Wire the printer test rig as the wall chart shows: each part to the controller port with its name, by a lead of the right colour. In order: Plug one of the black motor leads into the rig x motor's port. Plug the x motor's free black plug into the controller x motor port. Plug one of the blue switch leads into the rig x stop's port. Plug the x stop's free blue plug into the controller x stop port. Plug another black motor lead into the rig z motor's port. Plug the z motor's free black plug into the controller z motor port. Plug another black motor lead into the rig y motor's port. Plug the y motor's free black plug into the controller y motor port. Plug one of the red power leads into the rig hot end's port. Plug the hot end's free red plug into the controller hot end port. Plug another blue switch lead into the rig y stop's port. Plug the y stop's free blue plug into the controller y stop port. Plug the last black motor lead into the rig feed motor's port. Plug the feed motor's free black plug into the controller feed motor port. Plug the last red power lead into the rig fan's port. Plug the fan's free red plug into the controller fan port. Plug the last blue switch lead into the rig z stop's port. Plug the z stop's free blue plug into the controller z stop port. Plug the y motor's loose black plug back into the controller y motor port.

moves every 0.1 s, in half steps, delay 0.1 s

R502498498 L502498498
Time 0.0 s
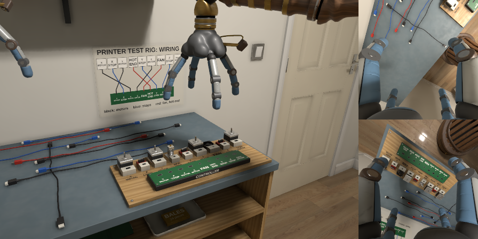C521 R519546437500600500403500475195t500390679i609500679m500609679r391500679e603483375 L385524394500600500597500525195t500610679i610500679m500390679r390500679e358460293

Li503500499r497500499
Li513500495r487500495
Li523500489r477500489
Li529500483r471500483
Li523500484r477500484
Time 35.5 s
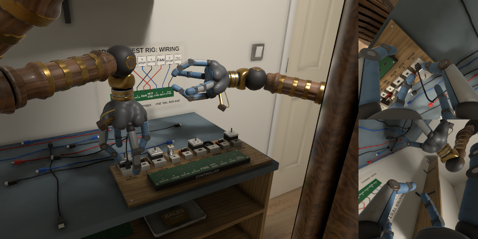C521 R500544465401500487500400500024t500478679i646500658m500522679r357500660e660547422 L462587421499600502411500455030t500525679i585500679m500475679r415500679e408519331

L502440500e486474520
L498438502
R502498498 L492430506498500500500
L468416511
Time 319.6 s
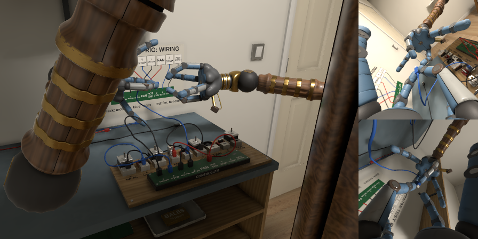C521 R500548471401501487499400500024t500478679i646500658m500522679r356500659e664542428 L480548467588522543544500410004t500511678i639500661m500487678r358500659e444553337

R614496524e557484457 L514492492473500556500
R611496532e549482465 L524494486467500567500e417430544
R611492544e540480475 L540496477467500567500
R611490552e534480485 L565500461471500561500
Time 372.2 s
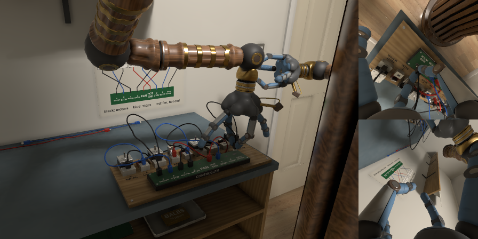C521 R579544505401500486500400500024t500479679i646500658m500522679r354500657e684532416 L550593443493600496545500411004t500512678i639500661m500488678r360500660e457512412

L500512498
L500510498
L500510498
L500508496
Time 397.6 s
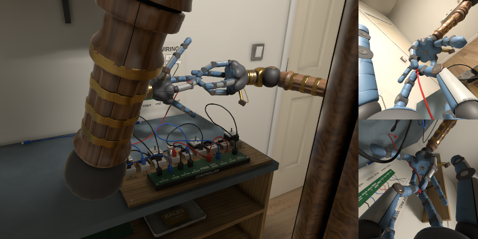C521 R523547488401500486500400500005t500488678i616500677m500513678r384500676e665545422 L517548486589490545545500411005t500512679i639500663m500488680r362500665e463559350

Li492500506r506500504
Li492500505r502500502
Li492500505
Rt500518489m500474482 Li492500505r499500499
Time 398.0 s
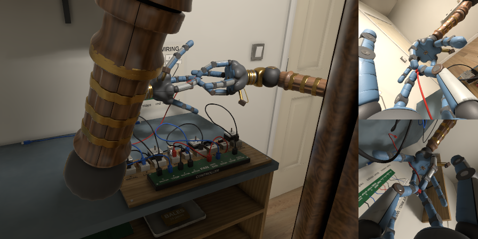C521 R523547488401500486500400500005t500488678i616500677m500513678r384500676e665545422 L517548486589490545545500411004t500512679i631500669m501488679r371500671e463559350

Rt500506497m500490495 Li492500505
Rt500499500m500501500 Li491500505r502500501
Li491500504r504500502
Rt500499499m500502499 Li493500503r505500503
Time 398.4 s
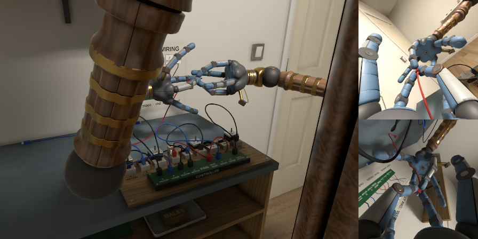C521 R523547488401500486500400500009t500486679i616500677m500514679r384500676e665545422 L516548486589490545545500411004t500512679i621500674m501488679r372500671e463559350

Rt500498499m500502499 Lr505500503
Rt500494499i506500497m500505499r495500498 Lr505500502
Rt500493500i517500491m500506500r483500491
Ri517500490r480500488
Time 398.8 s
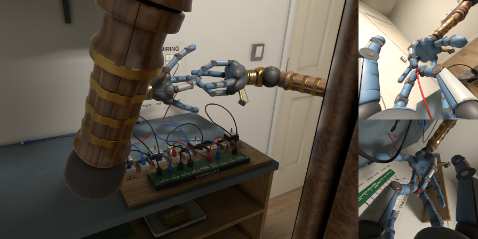C521 R523547488401500486500400500018t500480678i622500674m500519678r378500674e665545422 L517548486589490545545500411004t500512679i616500676m501488679r379500675e463559350

Rt500498501i516500490m500503501r481500488 Lr505500502
R500498498i515500489r486500490
R506498498i512500491r491500493
R516498498i508500493r495500496
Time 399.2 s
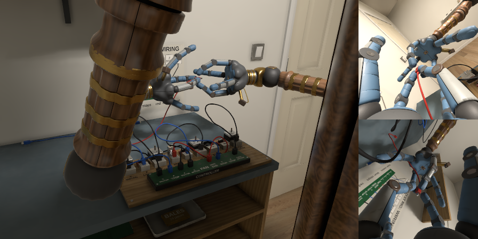C521 R523547488401500486500400500023t500478679i642500661m500522679r357500660e665544422 L516548486589490545545500411004t500512679i616500676m501488679r383500676e463559350

R536498503
R556498505i502500498e524492486 L502500496500502502500
R580498507e534486481 L504502490504510512500e470484517
R598498510r499500498e538484477 L508506484510518524500e449470529
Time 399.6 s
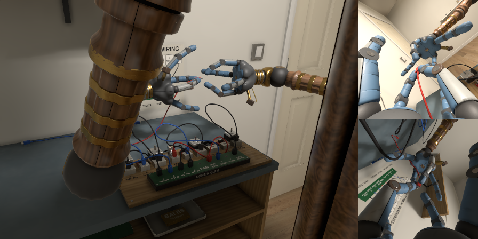C521 R536547490401500487500400500023t500478679i646500657m500522679r356500659e671543418 L517548485591493542542503409004t500512679i616500676m501488679r384500677e460558351

R608496516e536480479 L512510476515530542500
R608494522r497500497e534478487 L519514466519542558500
R603486532e530476501 L521516462521546564500
R593482536r495500496e524476510 L523518460521548566500
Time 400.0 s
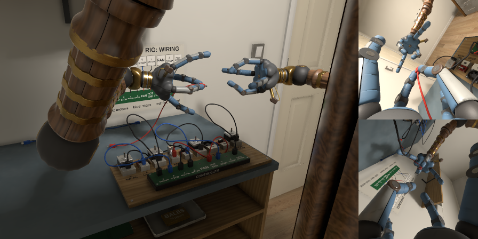C521 R559546496401500487499400500023t500478679i646500657m500522679r357500661e679538413 L521553478595526517510526404004t500512679i616500676m501488679r384500677e444546363

R571484529r495500496e518478514 L527518460521548568500
R546488519r497500497e510484514 L527516460523548568500
R522492506r500500499 L527516458523548568500
Rr499500499 L527516458521546566500
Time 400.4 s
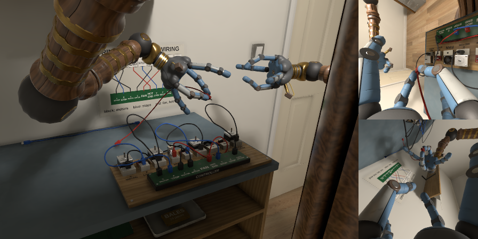C521 R571544501401500486500400500023t500478679i646500657m500522679r356500659e682535414 L527559469571570494459534415004t500512679i616500676m501488679r384500677e433527379

Rr497500497 L529518457521546566500
R498498498r497500497 L531520457521548566500
Rr496500496 L531524459521546564500
L527532462519540558500e542432585
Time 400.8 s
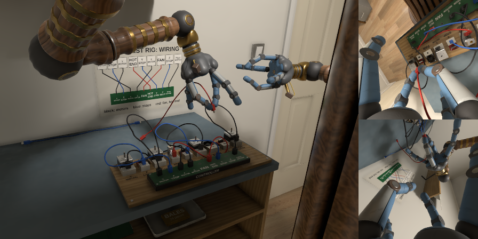C521 R571544501401500486500400500023t500478679i646500657m500522679r357500660e682535414 L531564461531594490424518438004t500512679i616500676m501488679r384500677e434513394

L519552472513528542500e541464557
L510572482508516524500e534500525
L502578488e522522502
L498572494502502502500
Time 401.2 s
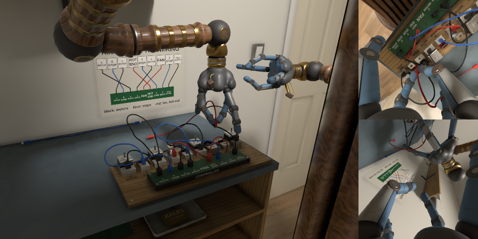C521 R571544501401500486500400500023t500478679i646500657m500522679r357500660e682535415 L534578457503600495411500455004t500512679i616500676m501488679r384500677e442506406

L498552496
L500532496
L502514498
L500502498
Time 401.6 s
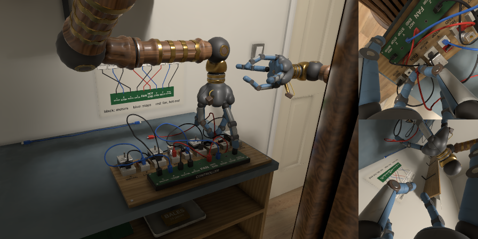C521 R571544501401500486500400500023t500478679i646500657m500522679r357500660e682535415 L534589456502600495411500455004t500512679i616500676m501488679r384500677e444511404

hold
hold
hold
hold
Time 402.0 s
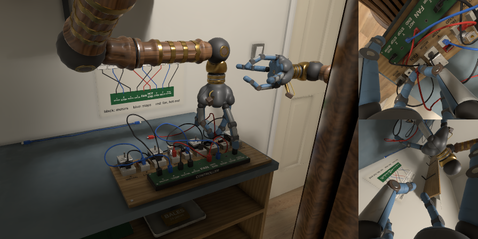C521 R571544501401500486500400500023t500478679i646500657m500522679r357500660e682535415 L534589456502600495411500455004t500512679i616500676m501488679r384500677e444511404

L500510498498500498500
L498520500
L498522500
L500518498
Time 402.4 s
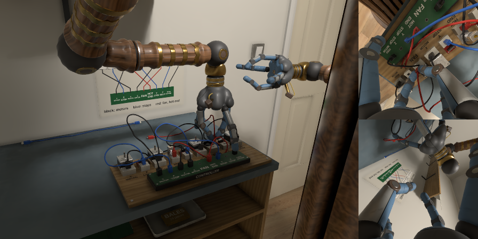C521 R571544501401500486500400500023t500478679i646500657m500522679r357500660e682535415 L533592457503600494411500455004t500512679i616500676m501488679r384500677e445513403

L500512496
L498510496
L498510498
L498510498
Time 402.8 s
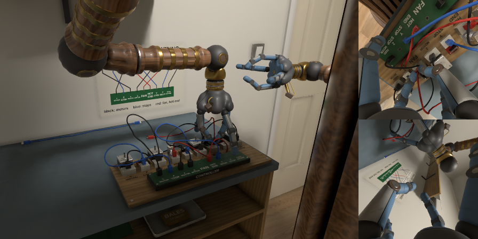C521 R571544501401500486500400500023t500478679i646500657m500522679r357500660e682535415 L534595457503600494411500455004t500512679i616500676m501488679r384500677e445514403

hold
hold
hold
L500508496
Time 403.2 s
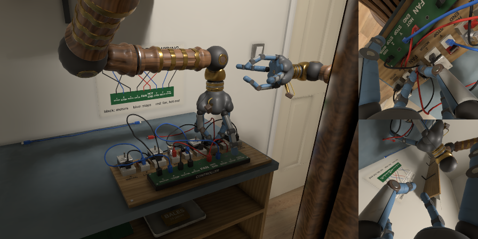C521 R571544501401500486500400500023t500478679i646500657m500522679r357500660e682535415 L534595457503600494411500455004t500512679i616500676m501488679r384500677e445514403

L500512496
L498514496
L498514496
L498514496
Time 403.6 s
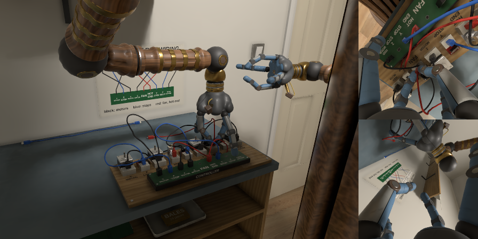C521 R571544501401500486500400500023t500478679i646500657m500522679r357500660e682535415 L534596457503600495411500455004t500511678i616500676m501488680r384500677e445514403

hold
hold
Lt500481486i494500502m499532476r506500502
Lt500512499i492500502m500492501r507500502
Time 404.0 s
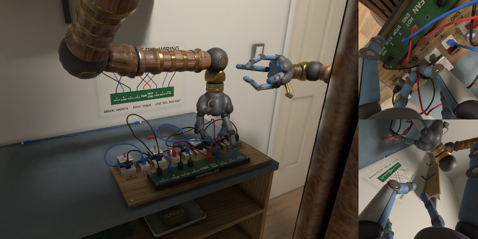C521 R571544501401500486500400500023t500478679i646500657m500522679r357500660e682535415 L534596457503600494411500455004t500512678i615500677m501487680r385500677e445515402

Li492500502r507500502
Lt500512499i492500502m500491501r506500501
Lt500509501i492500501m500491501r506500501
L500500496t500502502i493500501m499496500r506500501
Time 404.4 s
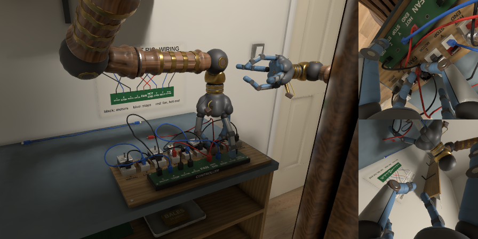C521 R571544501401500486500400500023t500478679i646500657m500522679r357500660e682535415 L533597457503600494411500455023t500523677i606500679m501481680r393500679e446515402

Lt500498502i493500500m499498500r506500501
Li493500500r506500500
Li493500500r506500500
Lt500499500i493500500m500500499r506500500
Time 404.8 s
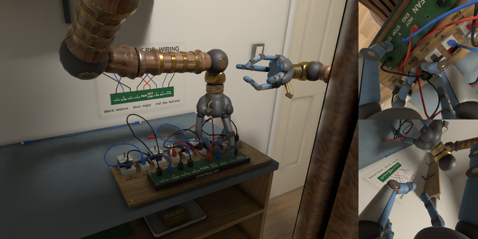C521 R571544501401500486500400500023t500478679i646500657m500522679r357500660e682535415 L534597457503600494411500455026t500523679i596500680m500478680r401500680e446515402

Li493500500r507500500
Li493500499r507500500
L500496498i494500499r507500499
L500482498r506500499e500488508
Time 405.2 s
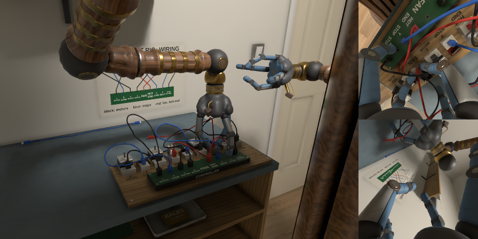C521 R571544501401500486500400500023t500478679i646500657m500522679r357500660e682535415 L534597457503600494411500455025t500522679i586500679m500478679r410500680e446515402

L500466498r505500499e496480512
L498448498502500502500
L498436496504500502500
L500436496508500504500
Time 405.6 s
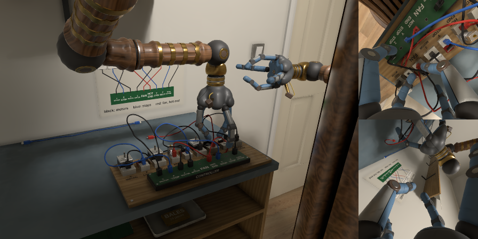C521 R571544501401500486500400500023t500478679i646500657m500522679r357500660e682535415 L534589457502600496411500455025t500522679i585500679m500478679r415500679e444511404

L500440498508500504500
L500444498504500502500
L494442504e496468516
L482426518500494500500e490458516
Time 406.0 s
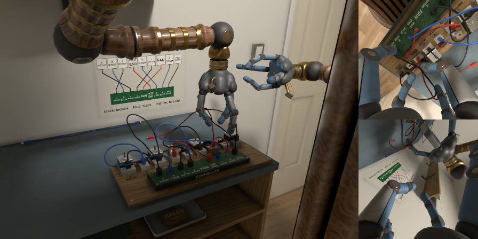C521 R571544501401500486500400500023t500478679i646500657m500522679r357500660e682535415 L533574458500600500411500455025t500522679i585500679m500478679r415500679e442504407

L465410529500486500500e486454514
L445414543500476500500e480458506
L429430555500470500500e478464500
L437452547498472500500e482474498
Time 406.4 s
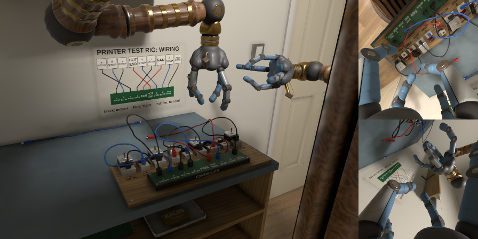C521 R571544501401500486500400500023t500478679i646500657m500522679r357500660e682535415 L522556467500600501420501440025t500522679i585500679m500478679r415500679e436495407

L455470531498480500500
L478486514
L494494502
hold
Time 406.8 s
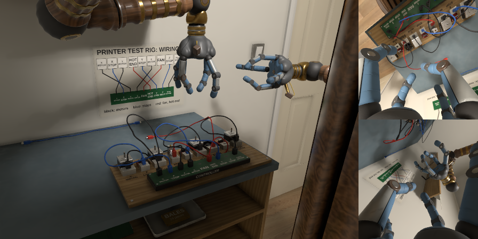C521 R571544501401500486500400500023t500478679i646500657m500522679r357500660e682535414 L516552472500600499425500433025t500522679i585500679m500478679r415500679e435493407

hold
hold
L494500496502502500500i506500500r494500500
L476502496502514500500t500497500i561500479m500502500r439500479
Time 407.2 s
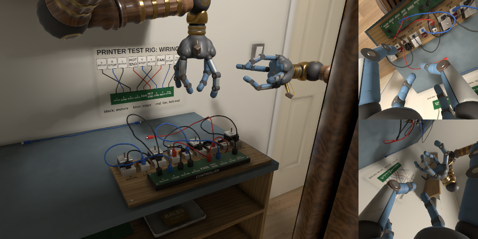C521 R571544501401500486500400500023t500478679i646500657m500522679r357500660e682535414 L516552472500600500425500434025t500522679i586500679m500478679r414500679e435493407

L452506497500530500500t500492496i558500481m500512494r443500481e470484481
L426510497500550500500t500498500i545500479m500502500r455500479e451464471
L408512494500566500500t500497498i513500490m500505497r487500490e445468461
L408516494500574500500t500503502i504500496m500495503r495500496e451482457
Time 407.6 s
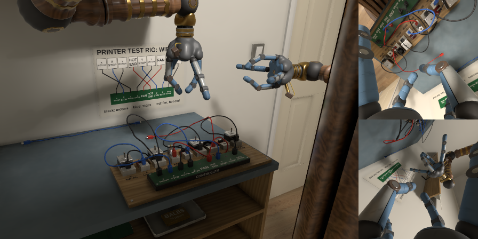C521 R571544501401500486500400500023t500478679i646500657m500522679r357500660e682535414 L504554472500600500409500459015t500518677i643500660m500483677r357500660e428489403

L416522496500576500500t500498499i501500499m500503499r499500499e459486461
L428534501500576500500t500486492i495500504m500521488r505500504e471494469
L446552505500578500500t500500501i501500499m500499501r500500499e484500482
L464572511500580500500t500496498i499500501m500506496r501500501
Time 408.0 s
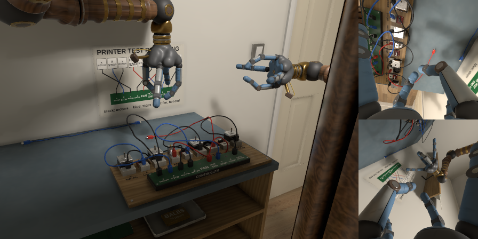C521 R571544501401500486500400500023t500478679i646500657m500522679r357500660e682535414 L486561472501600500401501517000t500510673i643500660m500493672r357500660e418486393

L476590518502582500500t500494497i493500505m500507495r507500505
L477592530502580500500t500501500i501500499m500499501r499500499
L471580547502574502500t500495497i497500503m500508496r503500503e529512529
L469566555502566500500t500488492i495500504m500517488r505500504e533506535
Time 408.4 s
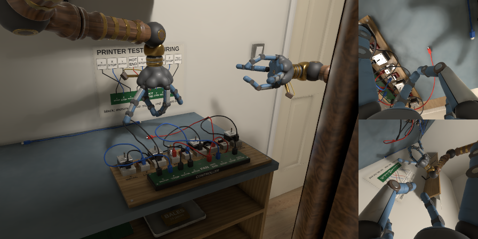C521 R571544501401500486500400500023t500478679i646500657m500522679r357500660e682535414 L480580478501600499430501571000t500511674i641498661m500492672r359500661e420490394

L471544553502552500500t500488493i492504506m500516489
L475524542504538502500t500508506i510507492m500488508r494500495
L488508520504520502500
hold
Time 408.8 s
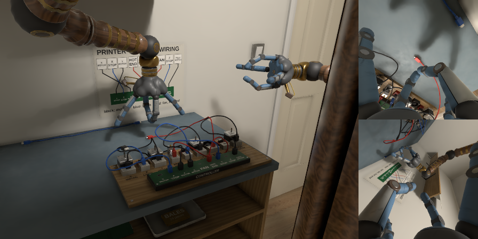C521 R571544501401500486500400500023t500478679i646500657m500522679r357500660e682535414 L475590488500600499458501591001t500512676i640500663m500491674r359500662e426491400

Li503500497
Lt500501500
hold
hold
